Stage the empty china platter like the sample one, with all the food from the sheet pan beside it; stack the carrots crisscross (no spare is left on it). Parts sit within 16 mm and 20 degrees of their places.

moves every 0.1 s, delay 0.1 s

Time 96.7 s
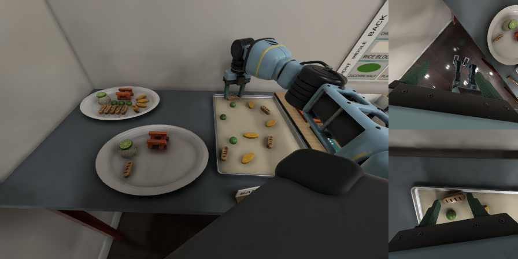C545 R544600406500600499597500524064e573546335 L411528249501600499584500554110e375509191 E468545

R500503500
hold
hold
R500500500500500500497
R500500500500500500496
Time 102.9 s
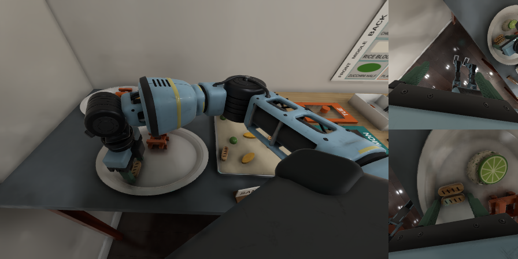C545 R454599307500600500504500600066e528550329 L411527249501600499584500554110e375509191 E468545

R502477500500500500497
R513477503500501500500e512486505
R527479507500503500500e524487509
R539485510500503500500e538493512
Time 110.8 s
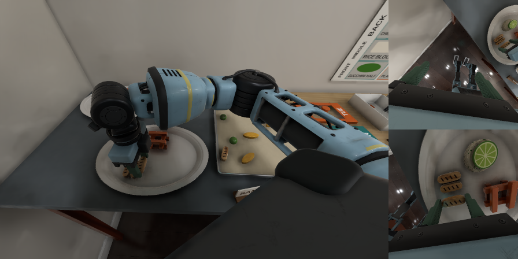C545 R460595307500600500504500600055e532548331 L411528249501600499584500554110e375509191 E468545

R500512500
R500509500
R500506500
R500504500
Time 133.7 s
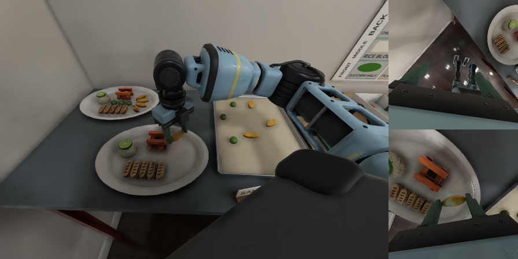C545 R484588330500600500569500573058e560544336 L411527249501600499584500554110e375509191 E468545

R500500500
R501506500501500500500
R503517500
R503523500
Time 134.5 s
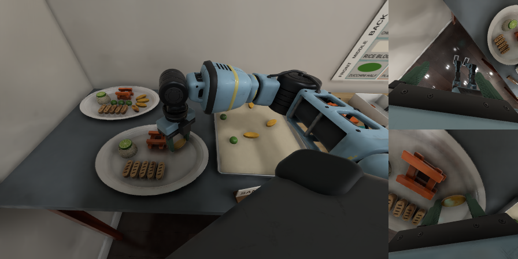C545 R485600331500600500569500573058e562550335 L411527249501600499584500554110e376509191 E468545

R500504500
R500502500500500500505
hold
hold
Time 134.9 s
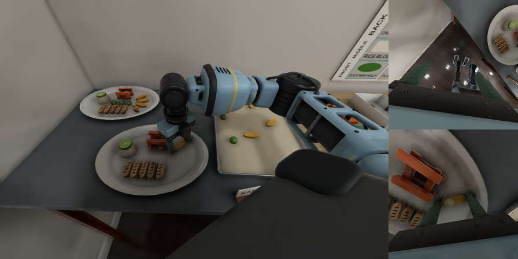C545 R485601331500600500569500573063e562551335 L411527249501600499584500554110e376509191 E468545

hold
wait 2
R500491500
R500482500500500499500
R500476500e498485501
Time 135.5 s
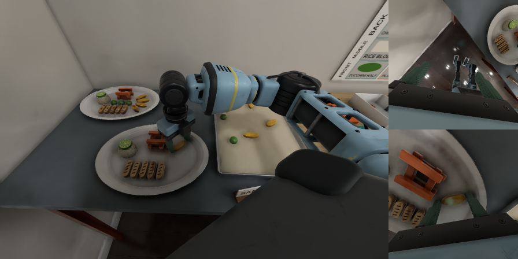C545 R485597331500600500569499573063e562549335 L411527249501600499584500554110e375509191 E468545

R502474500500500500503
R515477503500505500500
R530484505500510500500
R541490508500514500500
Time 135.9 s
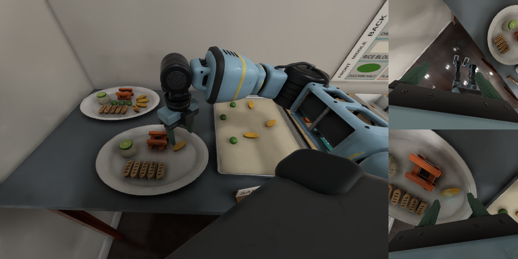C545 R489589332500600501572499569066e564545336 L411528249501600499584500554110e376509191 E468545

R546495509500516500500
R546498509499516500500
R546499509499516500500
R547500509500516500500e544495483
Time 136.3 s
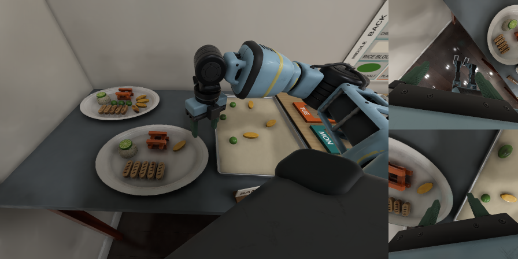C545 R511587336500600500588500548066e587544331 L411528249501600499584500554110e375509191 E468545

R548500509500517500500e543494480
R547500509500517500500e541496478
R547501509500516499500e539497476
R547502509500516499500
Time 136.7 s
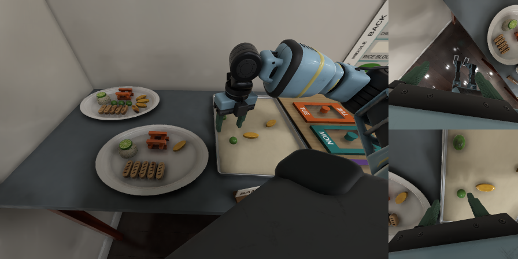C545 R532587340500600500597500524066e606542321 L411528249501600499584500554110e375509191 E468545

R545504509500516500500
R539509508500514500500
R532511506500512500500
R517508503500507500500
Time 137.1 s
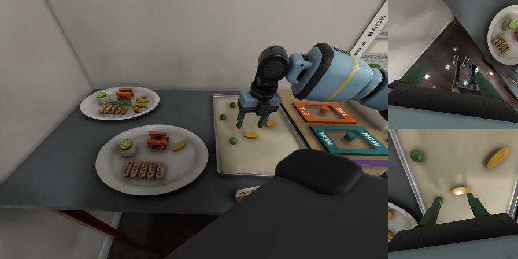C545 R548590344500600500600500505066e617542313 L411528250501600499584500554110e375509191 E468545

R506503501
hold
hold
R500510500
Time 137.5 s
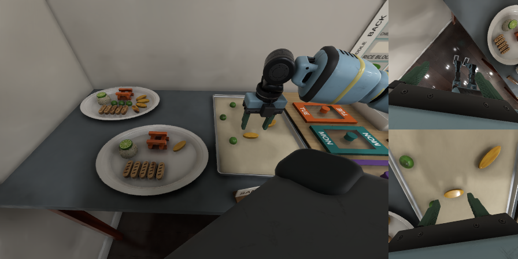C545 R551591344500600500600500500066e620542310 L411528249501600499584500554110e375509191 E468545

R500520500
R500522500500499499500
R500518500
R500513500500500500500
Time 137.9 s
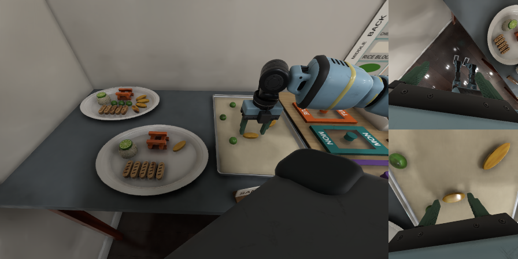C545 R551599344501600500600499501066e620543310 L411528249501600499584500554110e375509191 E468545

R500508500
hold
R500501500
R500500500500500500497
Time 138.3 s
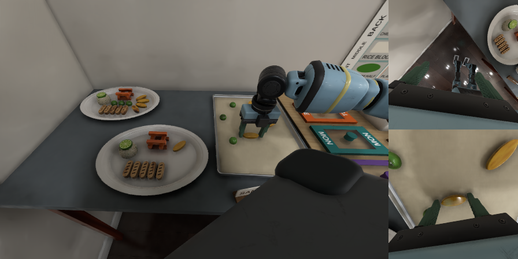C545 R551602344501600500600499501066e620544310 L411528249501600499584500554110e375509191 E468545

hold
hold
R500500500500500500497
hold
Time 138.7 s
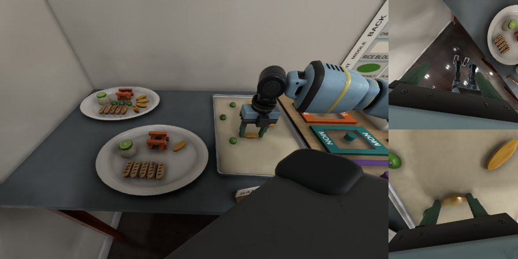C545 R551602344501600500600499501060e620544310 L411528249501600499584500554110e375509191 E468545

R500500500500500500497
hold
hold
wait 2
R500492500
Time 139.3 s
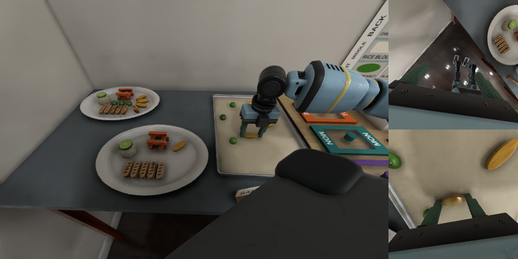C545 R551602344501600500600499501058e620544310 L411528249501600499584500554110e375509191 E468545

R499483500500500501500
R492474497500499501500
R483470494500497500500
R470474490500496500500
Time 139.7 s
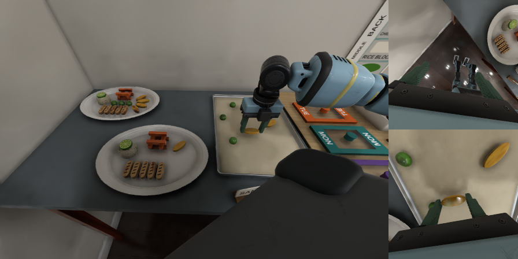C545 R548594343500600500600500502058e619543310 L411528249501600499584500554110e375509191 E468545

R458482487500496500500e472499526
R452491485500496500500
R451496485500496500500
R450499484500495500500
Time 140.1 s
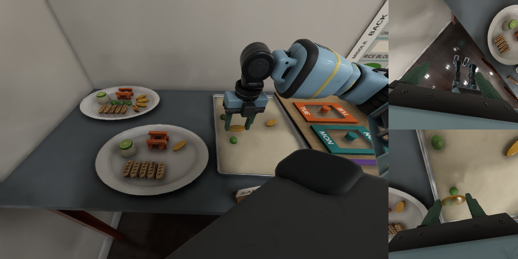C545 R531586337500600500600500508058e608542320 L411527249501600499584500554110e375509191 E468545

R451500484500495500500
R451501484500496500500
R451502485500496500500e453500517
R451507484499495500500e452501514
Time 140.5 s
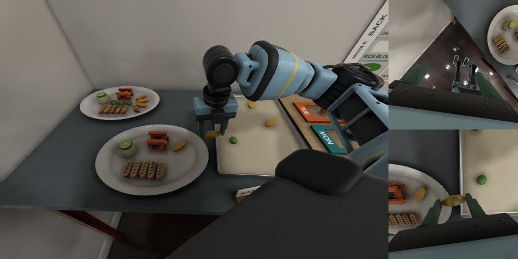C545 R509586330501600501599499515058e588544331 L411527249501600499584500554110e375509191 E468545

R454511485500496501500e455504510
R464518488500496501500
R475519493500497501500
R488514496500498500500
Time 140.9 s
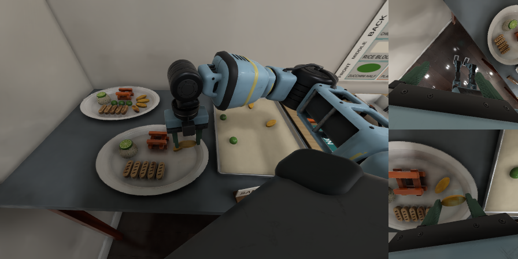C545 R491592324500600500598500522058e569546335 L411528249501600499584500554110e376509191 E468545

R496505499
R500500500
hold
hold
hold
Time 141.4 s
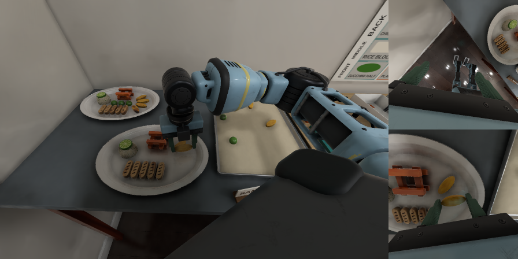C545 R489595324500600500597500523058e565548336 L411528249501600499584500554110e375509191 E468545

R500506500
R500512500500500501500
R501514500
R501512501
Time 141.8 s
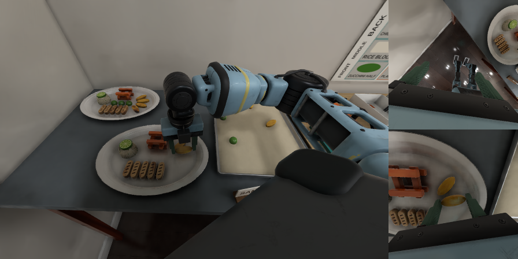C545 R489598323499600500597500523058e566549335 L411528249501600499584500554110e375509191 E468545

R500509501
R500506500
R500503500
R500501500500500500508
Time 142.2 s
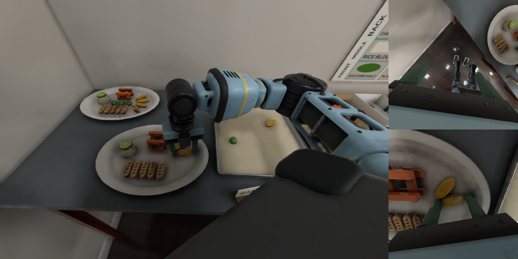C545 R489602324499600500597501523058e566551335 L411528249501600499584500554110e375509191 E468545

hold
hold
hold
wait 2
R500493500
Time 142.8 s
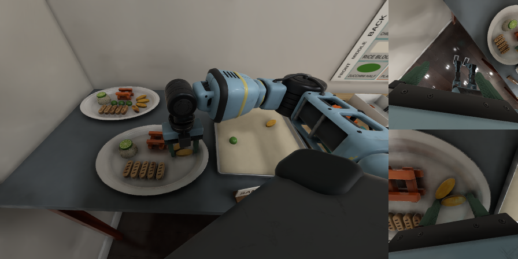C545 R489602324499600500597500523066e566551335 L411528249501600499584500554110e375509191 E468545

R501484501500500499466
R506475506500502499500
R514471512500504500500
R525475522500505500500e525485498
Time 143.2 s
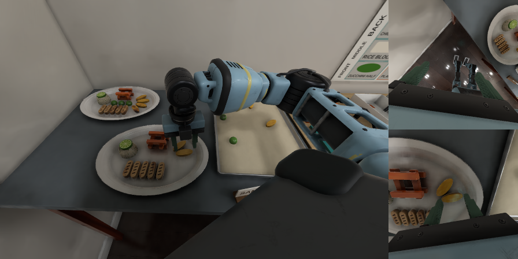C545 R491594326500600500598500521044e567549335 L411528249501600499584500554110e375509191 E468545

R533484530500506500500e533489495
R537492534500506500500e536494492
R537496534500506500500
R538500534500506500500
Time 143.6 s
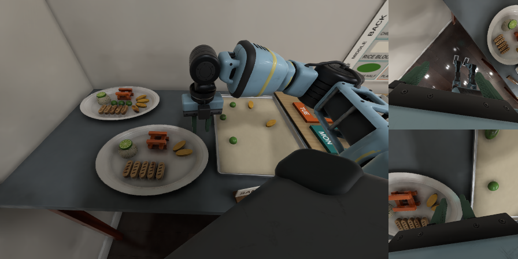C545 R505588339500600500599500512032e580544333 L411528249501600499584500554110e375509191 E468545

R537500534500506500500
R537500535500507499500
R538500535500507499500
R538500535500506500500
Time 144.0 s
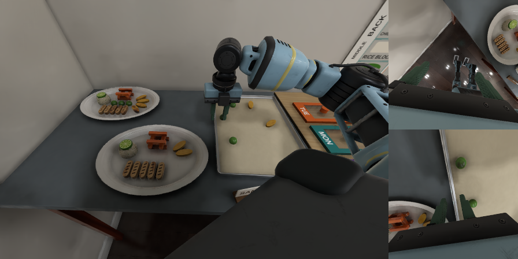C545 R521588354500600500600500502032e592544329 L411528249501600499584500554110e375509191 E468545

R538500535500506500500
R537500534501507500500e512495494
R537500534501507500500
R537499534500506500500
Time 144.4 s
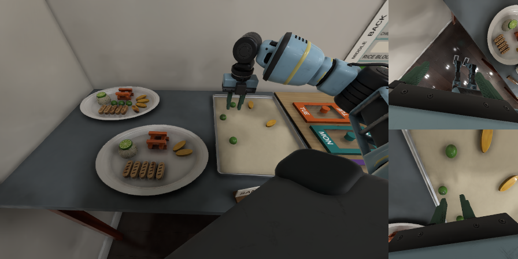C545 R538587369500600500600500492032e600543325 L411528249501600499584500554110e375509191 E468545

R538500534500506500500
R538503534500506499500
R536505533501506499500
R530509528501506500500
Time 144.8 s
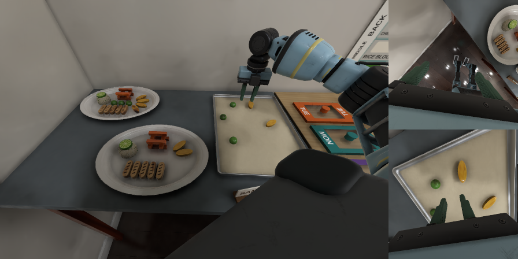C545 R554588385500600499599500483032e601543324 L411527249501600499584500554110e375509191 E468545

R523511522500505500500
R513507513
hold
hold
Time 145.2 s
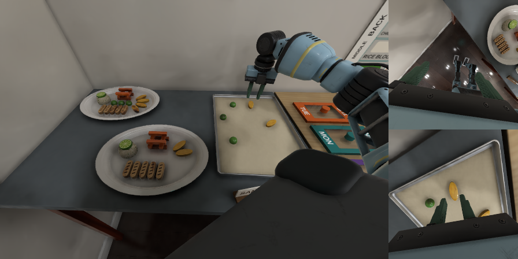C545 R563591393500600499597500477032e599544325 L411527249501600499584500554110e375509191 E468545

hold
R500501500
hold
R501506501
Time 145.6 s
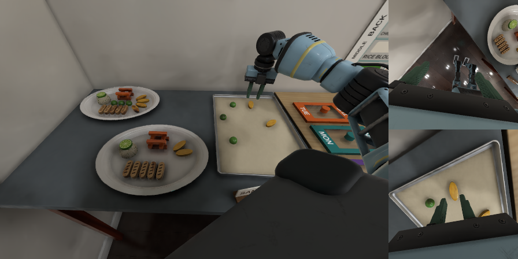C545 R563591393500600500597500477032e600544325 L411527249501600499584500554110e375509191 E468545

R502515503501500500500e502501498
R502520503
R502519502
R501516501
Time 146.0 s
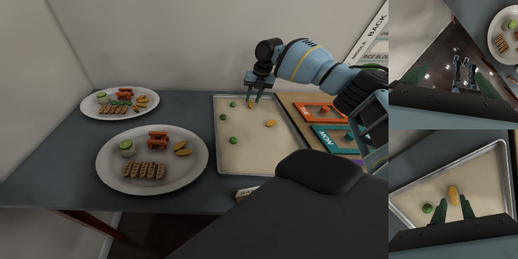C545 R563598394500600500597500477032e600545325 L411527249501600499584500554110e375509191 E468545

R500510500
R500505500
R500502500
hold
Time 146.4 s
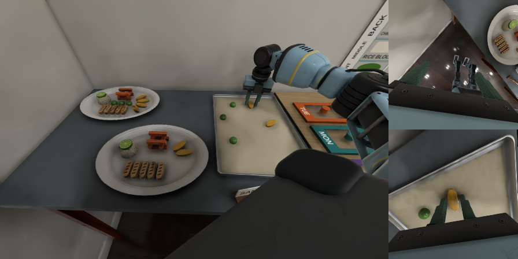C545 R564602394500600500597500477032e600546325 L411528249501600499584500554110e375509191 E468545

R500500500500501500497
R500500500500501500496
R500500500500500500497
hold
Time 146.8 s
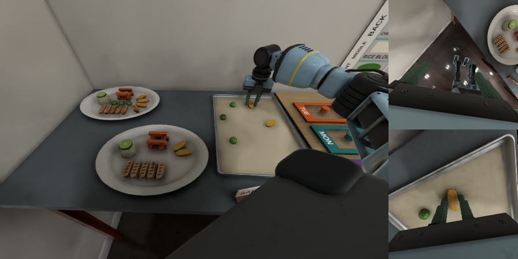C545 R564602394500600501597500477025e600546325 L411528249501600499584500554110e375509191 E468545

R500500500500500500497
hold
hold
hold
R500492500500500500497
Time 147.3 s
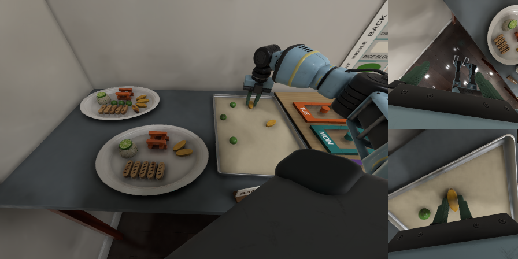C545 R564602394500600501597500477024e600546325 L411528249501600499584500554110e375509191 E468545

R499484499499499500496
R493476493499496500508
R485473485500493500500
R476477474500491500500
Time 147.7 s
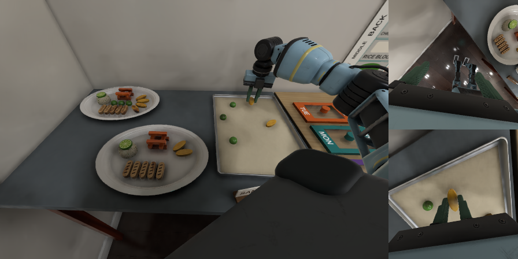C545 R561594392500600500598500481023e600545325 L411528249501600499584500554110e375509191 E468545

R469485466500489500500
R465493463500488500500e505497497
R463498461499488500500e502496499
R462499461499489500500
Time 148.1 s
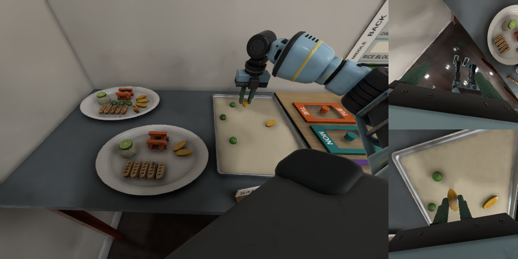C545 R548588377500600501600500497023e603543323 L411528249501600499584500554110e375509191 E468545

R462500461499489500500
R463500461499488501500
R463501461499488501500
R463500462500489500500
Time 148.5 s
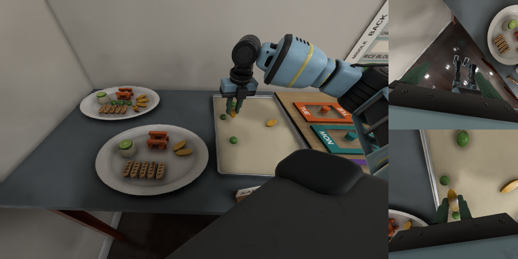C545 R532588359500600500599500515023e601543325 L411527249501600499584500554110e375509191 E468545

R463500462500488500500
R463500462499488500500e477500511
R463501461499489500500e475499511
R463500461500489500500e470500512
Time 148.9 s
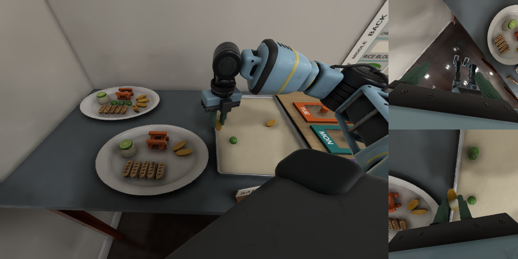C545 R516588342500600500595500532023e592544329 L411527249501600499584500554110e375509191 E468545

R464501461500488500500e467502511
R463500462500488500500e463502511
R463500462500489501500e460501509
R463505461499488500500e459504508
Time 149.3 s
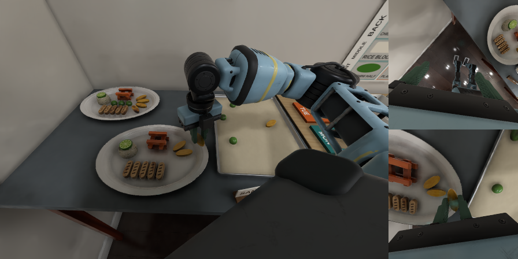C545 R500588325501600500588499548023e578544334 L411528249501600499584500554110e375509191 E468545

R465507464499488501500e457504504
R472514471500490500500
R480517479500492500500
R489512488
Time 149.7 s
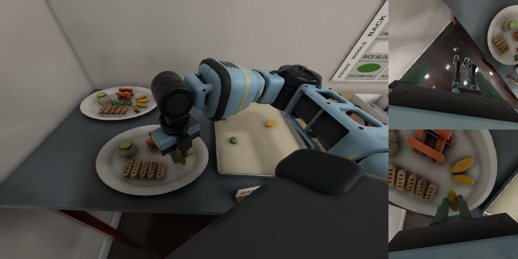C545 R486594310501600500578499563023e557548336 L411528249501600499584500554110e375509191 E468545

hold
R500500500
hold
R500501501
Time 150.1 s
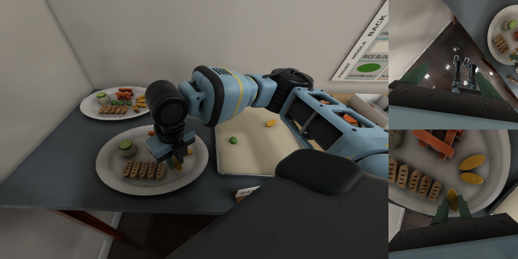C545 R485595308500600500577500564023e556548336 L411528249501600499584500554110e375509191 E468545

R499507501
R499513500
R499514500500499501500
R500512500
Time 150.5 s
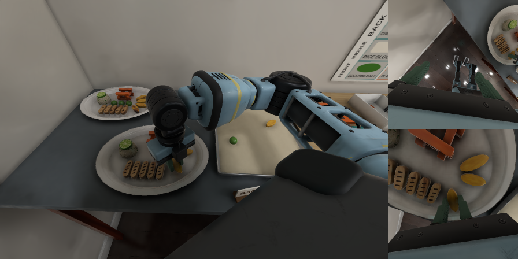C545 R484599309500600500577500564023e557551335 L411528249501600499584500554110e375509191 E468545

R500509500
R500506500
R500504500
R500502500500500500510
